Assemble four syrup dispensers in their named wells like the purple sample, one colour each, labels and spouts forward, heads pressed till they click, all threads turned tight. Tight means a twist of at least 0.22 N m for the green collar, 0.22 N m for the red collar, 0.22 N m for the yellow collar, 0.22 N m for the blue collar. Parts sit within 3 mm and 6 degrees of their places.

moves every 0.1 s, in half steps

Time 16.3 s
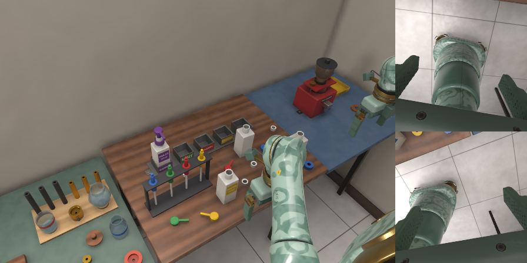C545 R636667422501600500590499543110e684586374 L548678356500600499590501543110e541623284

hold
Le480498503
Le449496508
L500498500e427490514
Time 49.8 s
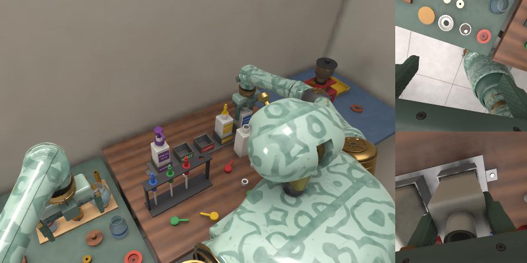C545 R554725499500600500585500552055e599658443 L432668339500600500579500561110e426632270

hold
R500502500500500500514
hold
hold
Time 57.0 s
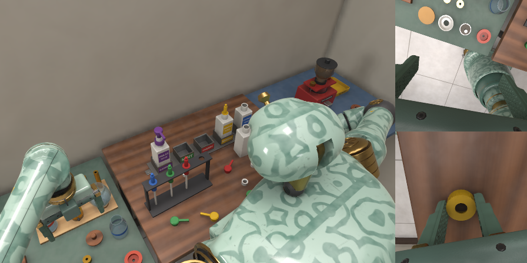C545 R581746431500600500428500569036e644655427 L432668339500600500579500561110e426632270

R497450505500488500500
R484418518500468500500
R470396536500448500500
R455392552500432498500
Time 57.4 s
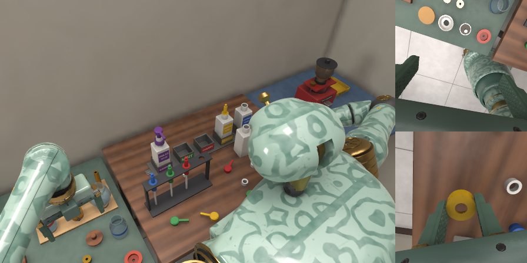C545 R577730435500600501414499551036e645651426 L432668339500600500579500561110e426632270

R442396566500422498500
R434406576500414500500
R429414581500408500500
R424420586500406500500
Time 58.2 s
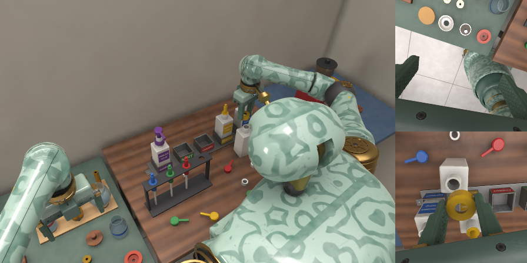C545 R546695470500600499429499429036e613649443 L432668339500600500579500561110e426632270

R420466594502436501500
R439488570504456501500
R463508542504474501500
R484510520
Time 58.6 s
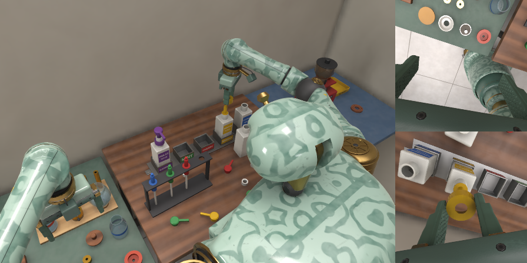C545 R533691485500600499459499409036e592649445 L432668339500600500579500561110e426632270

R497506505502498500500
hold
hold
hold
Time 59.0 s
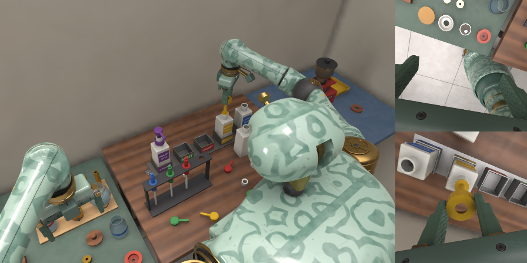C545 R532692486500600500460500409036e591650445 L432668339500600500579500561110e426632270

hold
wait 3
R498514499
R496530499
R498540500
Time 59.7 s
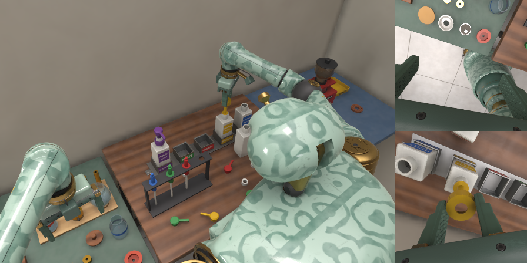C545 R532696486500600500459500409036e590652444 L432668339500600500579500561110e426632270

R500544500
R500546500
R500546500
R502538500
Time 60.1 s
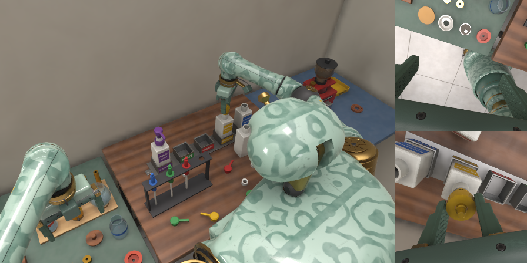C545 R532706486500600500459500409036e590657443 L432668339500600500579500561110e426632270

R502526500500508500500
R501512498500548500500
R500504498500590500500
R500504500500610500500
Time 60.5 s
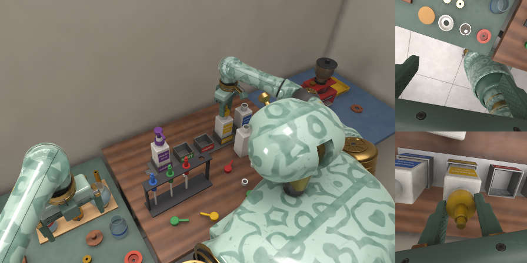C545 R532709486500600500431500428036e591658443 L432668339500600500579500561110e426632270

R500504500500614500500
R500504498500614500500
R500504498498614500500
R500504498498616500500e503484503
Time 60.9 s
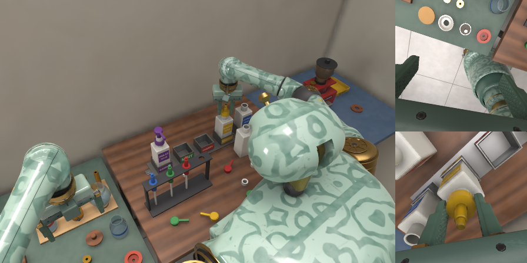C545 R532709486500600500400500504036e591656444 L432668339500600500579500561110e426632270

R500504498498616500500
R498504499498614500500
R498504499498614500500
R498504499498616500500
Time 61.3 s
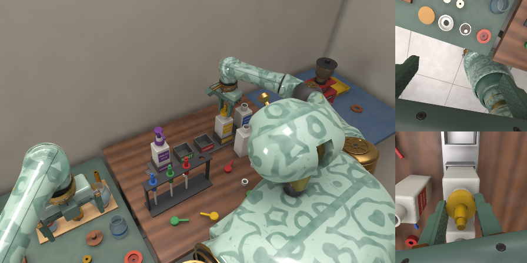C545 R532709486500600500438500578036e591653444 L432668339500600500579500561110e426632270

R500504498500616500500
R498504499498616500500
R498504499498616500500
R498504499498614500500e498482500
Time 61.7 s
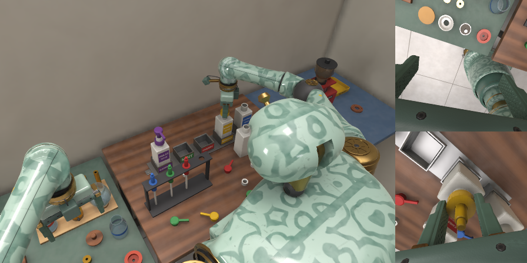C545 R532709486501600501519499598036e591650445 L432668339500600500579500561110e426632270

R498504499498614500500
R500504498499616502500
R500504498499616502500
R498504499499616502500
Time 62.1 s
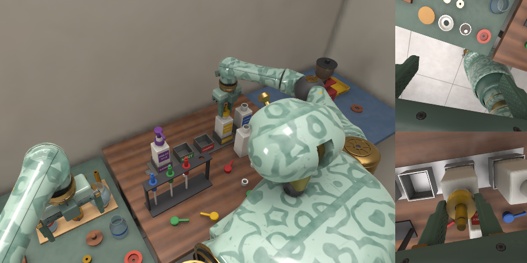C545 R532709486501600501587499550036e591647445 L432668339500600500579500561110e426632270

R498504499498614500500
R498504499499616502500
R498504499499614502500
R498504499499614502500e498482500
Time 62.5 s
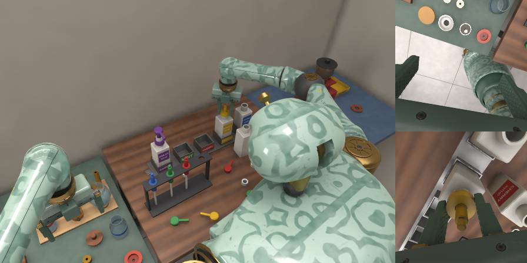C545 R532709486501600500595499468036e591644445 L432668339500600500579500561110e426632270

R498504499499608502500
R498504499500568500500
R498504499500526500500
hold
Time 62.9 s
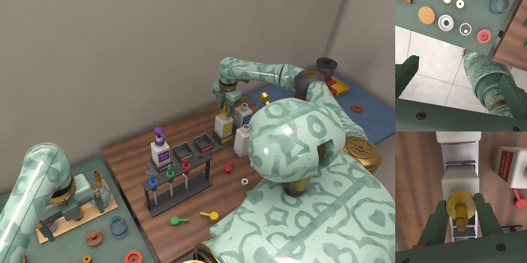C545 R532709486501600500566500425036e590642445 L432668339500600500579500561110e426632270

hold
R498504500500500502514
hold
hold
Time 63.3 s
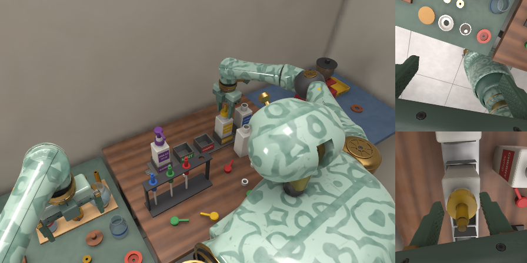C545 R532710486500600500566500425050e590642445 L432668339500600500579500561110e426632270

hold
R501498498500492500500
R501498498500450500500
R502498500500406500500
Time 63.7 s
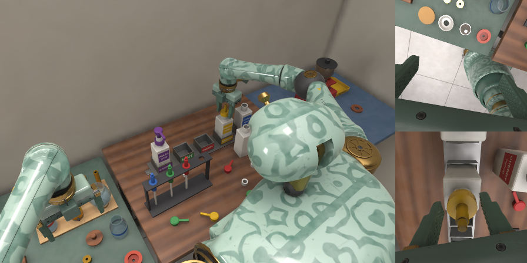C545 R532710486500600500577500436050e590643445 L432668339500600500579500561110e426632270

R500496500500388500500
R500496500500384500500
R500496498500382500500
R501498498500382500500e504508499
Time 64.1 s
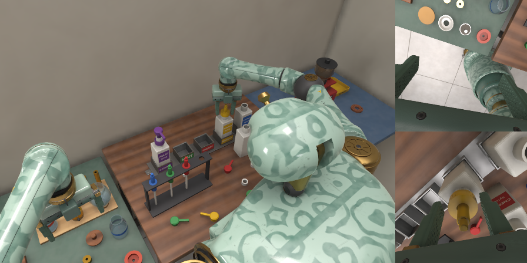C545 R532709486500600500598500517050e591646445 L432668339500600500579500561110e426632270

R502498500502384501500
R500498500500384502500
R500500500500384500500
R500500500502382500500
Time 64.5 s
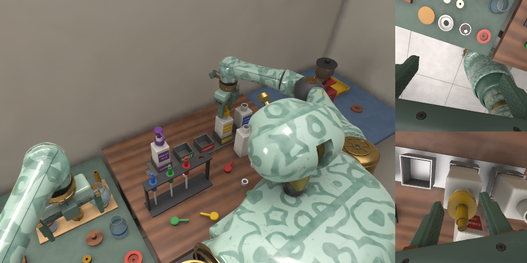C545 R532709486500600500549500587050e591649445 L432668339500600500579500561110e426632270

R502500500502382500500
R502498500502384500500
R500498498500382500500
R500500498500382500500e498506499
